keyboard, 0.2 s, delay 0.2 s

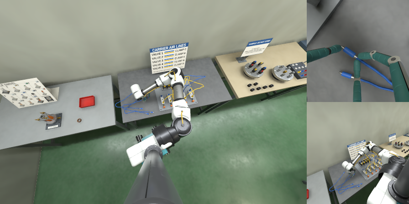R -91 1102 469, 23 97 12, -86 26 -44, 29, tips 0 -47 200, 8 2 199, -8 2 199. Base. Head -28 69. Camera 1140, 0 93 36, 100 0 0

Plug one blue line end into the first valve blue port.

> a17 f1 w30 q5 x15
